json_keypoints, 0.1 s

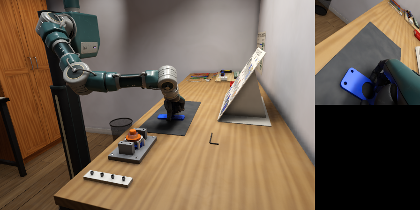R 587 -117 -1, -1 0 -100, -6 100 0, 25, tips 16 19 107, 16 74 108, 7 43 74, -10 40 66, -22 39 59. Base. Camera 832 -896 318, -35 89 -30, 94 35 -6
{"arm": {"points": [588.3, -116.5, 119.2, 588.3, -139.2, -0.7, 585.8, -94.6, -0.8], "thumb": [16.1, 19.1, 106.8], "index": [16.4, 74.1, 107.5], "middle": [6.5, 43.5, 73.8], "ring": [-9.8, 40.2, 65.5], "little": [-21.6, 38.9, 59.2]}, "base": [0.0, 0.0, 0.000]}

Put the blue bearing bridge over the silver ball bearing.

{"arm": {"points": [588.3, -116.8, 118.0, 587.9, -131.7, -2.0, 586.3, -102.9, -2.1], "thumb": [17.1, 25.6, 105.0], "index": [17.4, 67.8, 105.8], "middle": [6.5, 43.4, 71.3], "ring": [-9.9, 40.2, 63.1], "little": [-20.5, 38.9, 56.7]}, "base": [-0.2, -0.2, 0.000]}
